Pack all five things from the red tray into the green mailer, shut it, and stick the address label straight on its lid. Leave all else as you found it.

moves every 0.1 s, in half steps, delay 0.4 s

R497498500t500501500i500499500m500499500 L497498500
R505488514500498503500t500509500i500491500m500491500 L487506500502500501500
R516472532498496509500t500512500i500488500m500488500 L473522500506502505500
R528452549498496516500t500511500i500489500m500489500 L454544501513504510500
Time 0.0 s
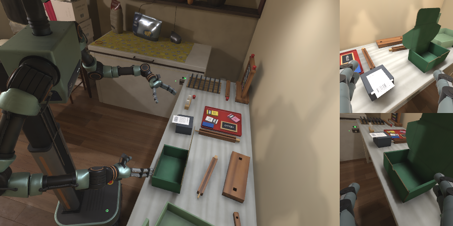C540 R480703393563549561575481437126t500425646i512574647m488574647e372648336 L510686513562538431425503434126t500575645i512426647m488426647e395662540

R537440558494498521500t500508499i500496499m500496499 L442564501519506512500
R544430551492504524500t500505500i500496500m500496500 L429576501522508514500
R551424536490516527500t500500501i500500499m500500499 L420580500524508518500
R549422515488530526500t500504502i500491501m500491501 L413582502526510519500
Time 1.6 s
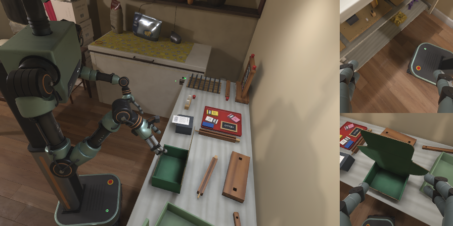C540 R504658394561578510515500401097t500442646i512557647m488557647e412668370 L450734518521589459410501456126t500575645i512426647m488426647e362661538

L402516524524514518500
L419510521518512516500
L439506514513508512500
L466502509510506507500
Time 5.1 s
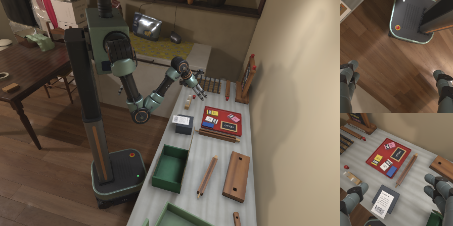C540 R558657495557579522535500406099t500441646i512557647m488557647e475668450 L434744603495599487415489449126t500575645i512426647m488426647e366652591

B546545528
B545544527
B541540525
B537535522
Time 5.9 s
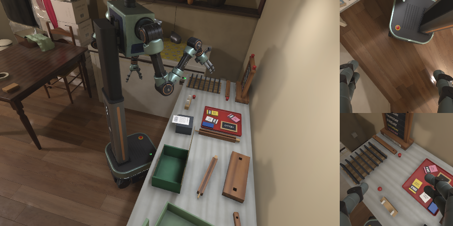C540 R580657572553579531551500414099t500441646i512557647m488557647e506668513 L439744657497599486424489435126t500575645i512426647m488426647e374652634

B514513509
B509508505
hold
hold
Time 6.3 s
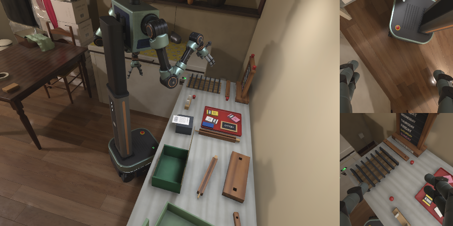C540 R584657594551579534555500416099t500441646i512557647m488557647e513668534 L439744673498599486428489432126t500575645i512426647m488426647e375652647

hold
hold
hold
hold
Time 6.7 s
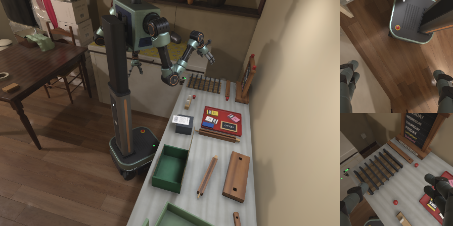C540 R585657600551579534556500417099t500441646i512557647m488557647e516668540 L439744677498599486429489431126t500575645i512426647m488426647e376652651

R499502502 L500502500
R498508499e500510500 L498510499e500510500
R498522496e501524498 L497520498e499522502
R498534496e501536498 L498534496e499536502
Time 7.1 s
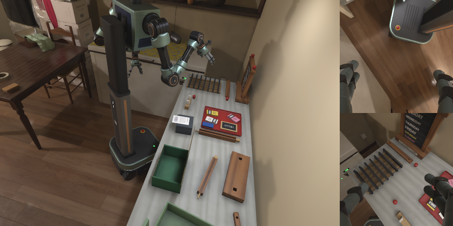C540 R585657599551579535556500417099t500441646i512557647m488557647e516668540 L439744676498599486429489431126t500575645i512426647m488426647e376652651

R498546496e497544498 L500544497e502544497
R498554499e491546496 L500554500e506550495
R498550499e494546498 L500550500e504548498
R498542499e500544500 L498544499e500544500
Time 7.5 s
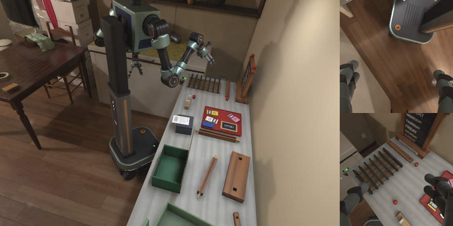C540 R585661600551579535556500417099t500441646i512557647m488557647e515670540 L438747676498599486429489431126t500575645i512426647m488426647e376654651

R500538497e502542501 L498540499e499542502
R500540497e500542500 L498542499e500542500
R498540499e500542500 L498540499e500542500
R498542499e500542500 L498540499e500542500
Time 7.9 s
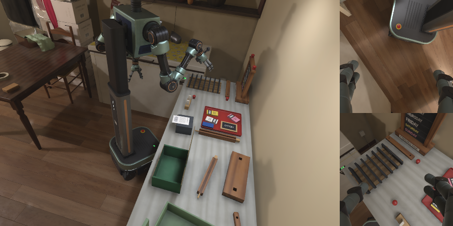C540 R585671600551579535556500417099t500441646i512557647m488557647e514680540 L439758676498599486429489431126t500575645i512426647m488426647e377664651

R498542499e500544500 L498540499e500542500
R498538499e502542501 L498538499e499540502
R498538499e502542501 L498540499e500542500
R498540499e502542501 L500540497e500542500
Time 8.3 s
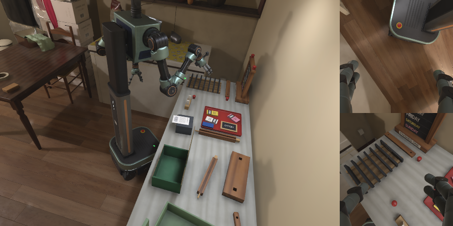C540 R585680600551579535556500417099t500441646i512557647m488557647e514688540 L439767676498599486429489431126t500575645i512426647m488426647e377673651

R498540499e502542501 L501540498e500542500
R500538497e504542501 L500538500e499542502
R500528497e512540504 L500528500e494536505
R498516499e509526504 L498516499e494522505
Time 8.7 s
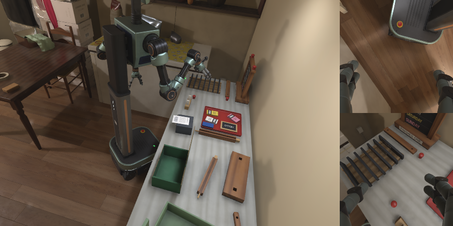C540 R585689600551579535556500417099t500441646i512557647m488557647e514698540 L438776676498599486429489431126t500575645i512426647m488426647e377682651

R498504499
hold
hold
hold
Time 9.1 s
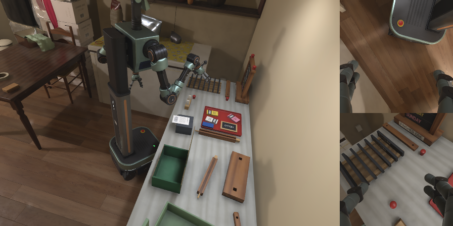C540 R585696599551579535556500417099t500441646i512557647m488557647e515706540 L439783676498599486429489431126t500575645i512426647m488426647e376691651

hold
R510506480499506504500
R521512456498512509500
R533518433496518515500
R539522422497520518500
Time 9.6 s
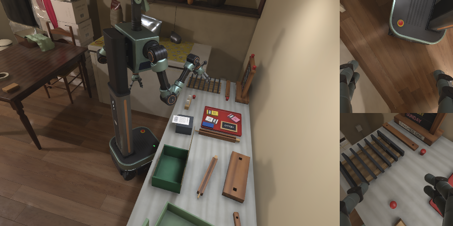C540 R585697599551579535556500417099t500441646i512557647m488557647e516707540 L438783676498599486429489431126t500575645i512426647m488426647e376691651

R542524414496524519500
R542526411497524520500
R543524413497526520500
R545524411496526519500
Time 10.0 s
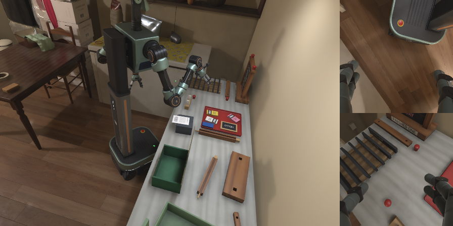C540 R589699592549582530549502413099t500441646i512557647m488557647e524702525 L438784676498599486429489431126t500575645i512426647m488426647e376691651

R545524411496524519500
R546524409494526521500
R545524411494526521500
R545526414496526519500
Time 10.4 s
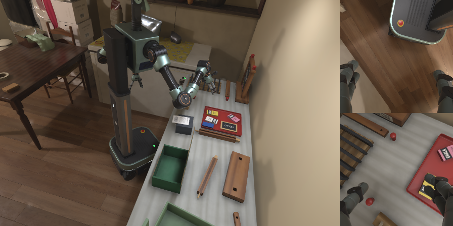C540 R598705573540589519532506406099t500441646i512557647m488557647e536681498 L439783676498599486429489431126t500575645i512426647m488426647e376691651

R545526411496526519500
R543526413496524519500
R545524411494524521500
R545526414494524521500
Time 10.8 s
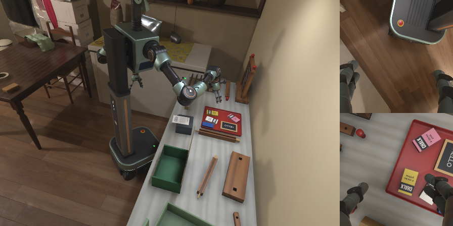C540 R607711554529595510513506401099t500441646i512557647m488557647e540664488 L439783676498599486429489431126t500575645i512426647m488426647e376691651

R545526414496526519500
R543524417494524518500
R534520428495520514500
R524516448496514509500
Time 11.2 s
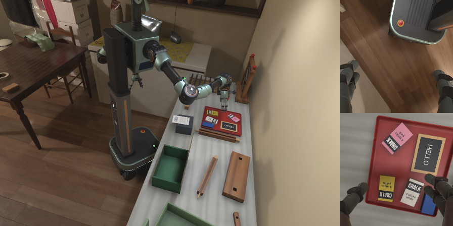C540 R617717535516599503494504400099t500441646i512557647m488557647e542663490 L439783676498599486429489431126t500575645i512426647m488426647e376691651

R512508471496508505500
R503500490
hold
R497496500
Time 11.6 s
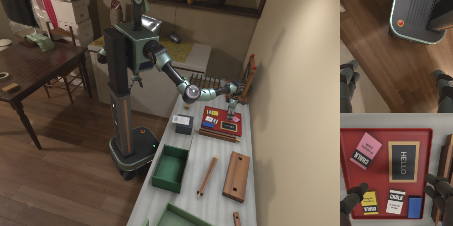C540 R626722518502600499477500403099t500441646i512557647m488557647e548669499 L439783676498599486429489431126t500575645i512426647m488426647e376691651

R497500500
R497520500
R496542502
R496560502
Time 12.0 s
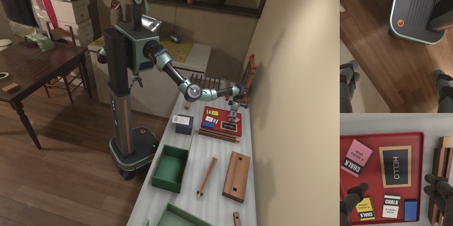C540 R627723514499600498474498403099t500441646i512557647m488557647e550669502 L439784676498599486429489431126t500575645i512426647m488426647e376691651

R496562502
R496556502
R497544500
R497534500
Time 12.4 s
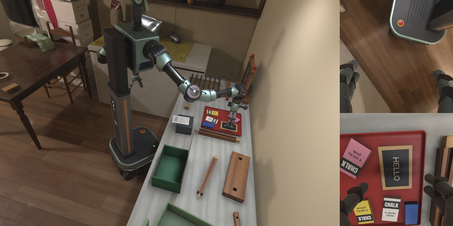C540 R627728515499600498474498403099t500441646i512557647m488557647e549671503 L439784676498599486429489431126t500575645i512426647m488426647e376691651

R497526500
R497514500
hold
R498506499
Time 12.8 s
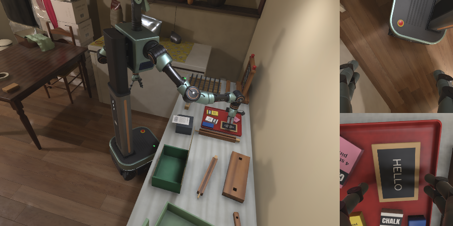C540 R627740515499600498474497403099t500441646i512557647m488557647e548675507 L439784676498599486429489431126t500575645i512426647m488426647e376691651

hold
Rt500504500i500496500m500496500
Rt500513500i500488500m500488500
Rt500505500i500497500m500497500
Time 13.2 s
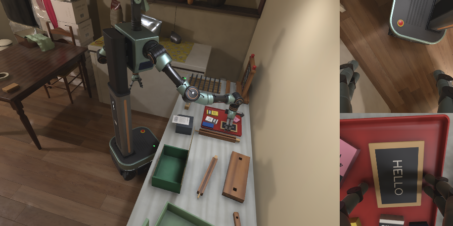C540 R627743515500600498474499403099t500441645i512557647m488557647e548676508 L438784676498599486429489431126t500575645i512426647m488426647e376691651

Rt500510501i500495501m500495501
Rt500514501i500493501m500492501
Rt500515500i500491500
Rt500514500m500492500
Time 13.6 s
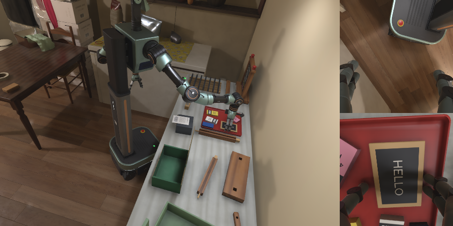C540 R627743515500600499474499403094t500442645i512554647m488554646e548676508 L438784676498599486429489431126t500575645i512426647m488426647e376692651

Rt500513500i500492500m500491500
Rt500513500i500491500
R497496498t500514500i500490500m500490500
R497484498
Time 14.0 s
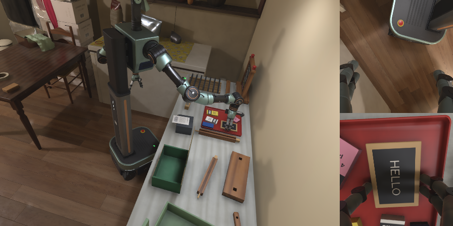C540 R627743515500600499474499403082t500449646i512548647m488548647e548676508 L438784676498599486429489431126t500575645i512426647m488426647e376691651

R497464498
R497446500
R492432504499496502500
R487422510500492500500
R474430528500480500500
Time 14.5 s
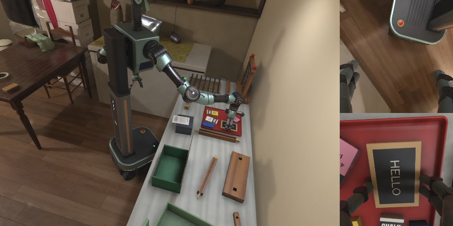C540 R627741515500600498474498403080t500450646i512548647m488548647e548676508 L439784676498599486429489431126t500575645i512426647m488426647e376692651

R458442546500466500500
R445456559501454498500
R438466566501448498500
R435474569501446498500
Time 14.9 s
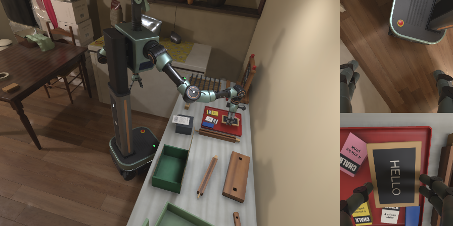C540 R626727516500600497478497402080t500450646i512548647m488548647e548672503 L439784676498599486429489431126t500575645i512426647m488426647e376691651

R435476569501446498500
R437478567501448498500
R442478564503450500500
R449480554503458500500
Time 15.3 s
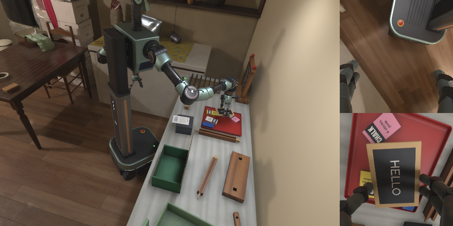C540 R614719529502600497512497401080t500450646i512548647m488548647e544668494 L439783676498599486429489431126t500575645i512426647m488426647e376691651

R461484541500468500500
R478490523500482500500
hold
hold
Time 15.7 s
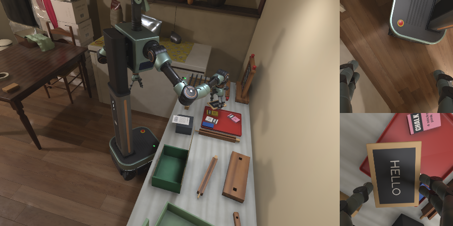C540 R602715543504600499547497412080t500450646i512548647m488548647e541666491 L439784676498599486429489431126t500575645i512426647m488426647e376691651

hold
B500500498
B501501491
B502503480
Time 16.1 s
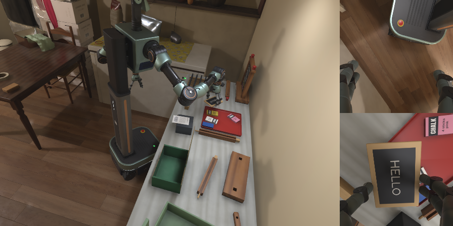C540 R598714547504600499557497418080t500450646i512548647m488548647e541668491 L439784676498599486429489431126t500575645i512426647m488426647e376691651

B503506469
B504508459
B506510449
B507511441
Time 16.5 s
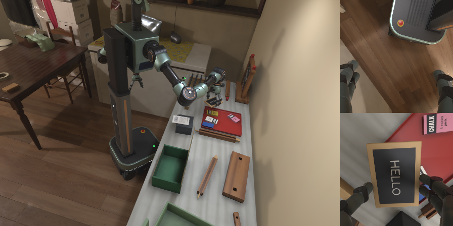C540 R598714545504600499555497416080t500450646i512548647m488548647e540668491 L440784676498599487427489432126t500575645i512426647m488426647e376691652

B507512433
B508512427
B509513424
B509514421
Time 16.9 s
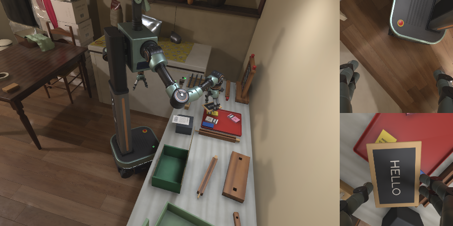C540 R591714529504600499544497410080t500450646i512548647m488548647e528668484 L452783680496599487419489442126t500575645i512426647m488426647e384691663

B509514418
B509514419
B509514420
B508514424
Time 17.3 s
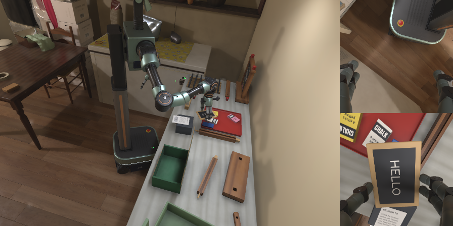C540 R576714506504600498523497403080t500450646i512548647m488548647e506668475 L473783683493599488409489461126t500575645i512426647m488426647e402691680

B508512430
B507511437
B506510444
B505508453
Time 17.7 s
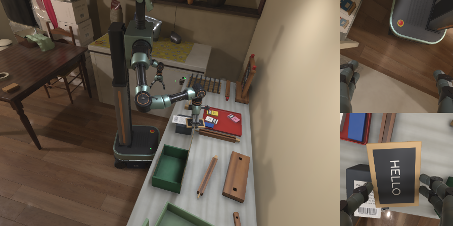C540 R554714484503600497500497400080t500450646i512548647m488548647e478668471 L495784681491599490402489483126t500575645i512426647m488426647e426692695

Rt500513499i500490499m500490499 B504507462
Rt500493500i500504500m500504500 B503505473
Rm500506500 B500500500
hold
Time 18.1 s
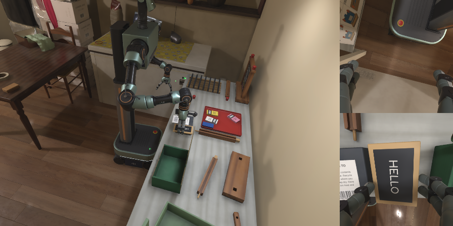C540 R535714472503600497482497402068t500458646i512543647m488543647e456668473 L512784676489599492401489501126t500575645i512426647m488426647e448692703

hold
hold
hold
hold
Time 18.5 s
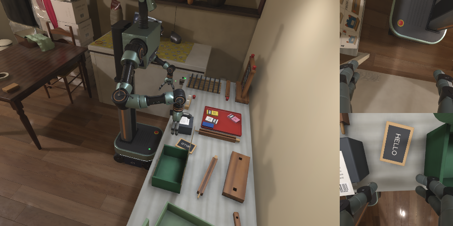C540 R530714470503600497477497403070t500456646i512543647m488543647e448668475 L516784675488599492401489506126t500575645i512426647m488426647e457692704

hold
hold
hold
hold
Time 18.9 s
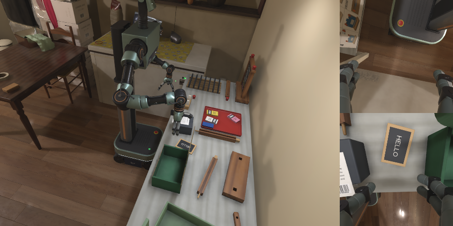C540 R530714470503600497478497403073t500454646i512544647m488544647e450668474 L516784675489599492401489505126t500575645i512426647m488426647e455691704

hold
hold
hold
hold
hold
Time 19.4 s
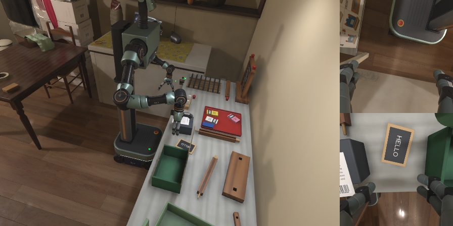C540 R530714470503600497478497403073t500454646i512544647m488544647e450668474 L516784675489599492401489505126t500575645i512426647m488426647e455691704

R499502502t500499500i500502500m500501500
R502520501500504500500t500491500i500510500m500510500
R503540500502510501500t500485500i500515500m500516500
R504558501500514503500
R507566500500516503500m500508499
R513568500500516503500
R519564494500514503500
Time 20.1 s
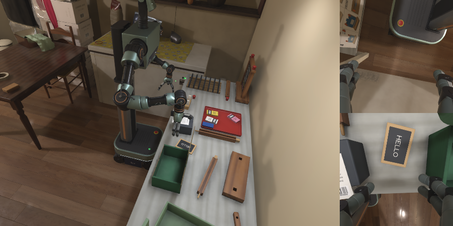C540 R530717470502600497476497403082t500450646i512549647m488549647e450669475 L516784675489599492401489505126t500575645i512426647m488426647e455691704

R528548489499508502500
R537534488500506500500
R542526487
R541522486498500499500
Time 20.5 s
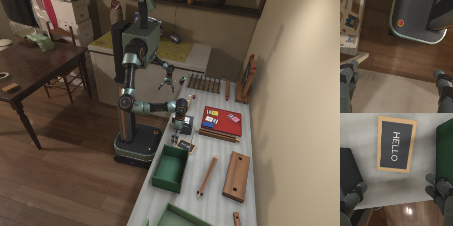C540 R532731469500600498465498406103t500439646i512559647m488560647e454682483 L516784675489599492401489505126t500575645i512426647m488426647e455691704

R531522489
R520524493
R510524497
R503520500
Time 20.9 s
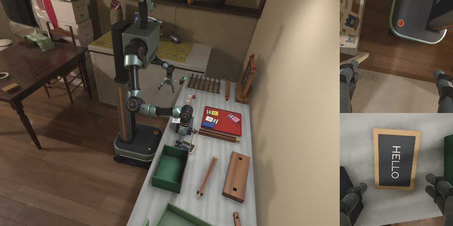C540 R540739466499600498462498408103t500439646i512559647m488560646e464689491 L516784675489599492401489505126t500575645i512426647m488426647e455691704

R497512500
hold
hold
R499506502500500500500t500507500i500497499m500495500
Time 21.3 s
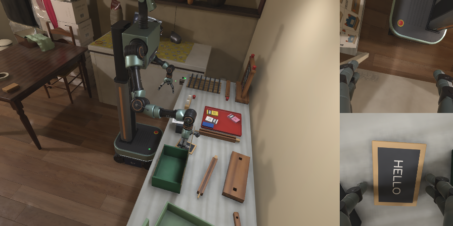C540 R544744465499600498462498408104t500439646i512559647m488560646e471691495 L516784675489599492401489505126t500575645i512426647m488426647e455691704

R497506500502500501500t500514500i500489499m500487500
R498506499m500487500
R497504500i500488500m500488500
R496496499i500499501m500494501
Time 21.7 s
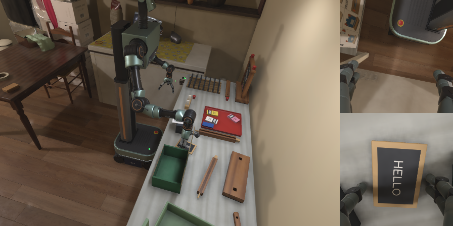C540 R545744465500600499462499407104t500439645i512559647m488560646e471691495 L516784675489599492401489505126t500575645i512426647m488426647e455691704

R493486500t500504501m500495501
R479474504t500498501i500494501
R463468512t500502501i500490500m500492500
R450470520t500509500i500485499m500488499
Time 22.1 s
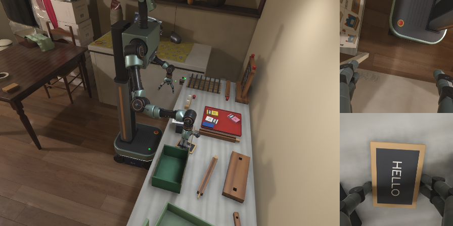C540 R545744465500600500462500407084t500448645i512550646m488548646e471691495 L516784675489599492401489505126t500575645i512426647m488426647e455692704

R446470519t500512499i500488499
R452464514501498498500t500503499i500503500m500504500
R472472507
hold
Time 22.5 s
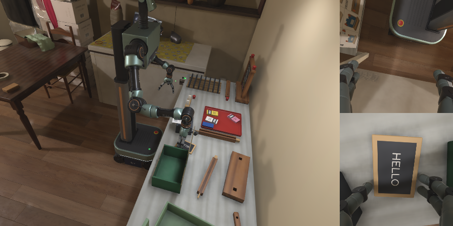C540 R540740466500600499462499407078t500449646i512545647m488543647e466690492 L516784675489599492401489505126t500575645i512426647m488426647e455691704

R499498502500500500500i500503500m500503500
hold
hold
R507506500500502500500t500494500i500506500m500506500
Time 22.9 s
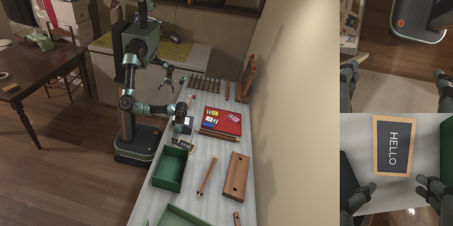C540 R532734469500600499463499407071t500455645i512543647m488543647e454684485 L516783675489599492401489505126t500575645i512426647m488426647e455691704

R516516499500506500500t500486500i500513500m500513500
R522520501500506500500
R521518498500506500500
R522514494500504500500t500497500
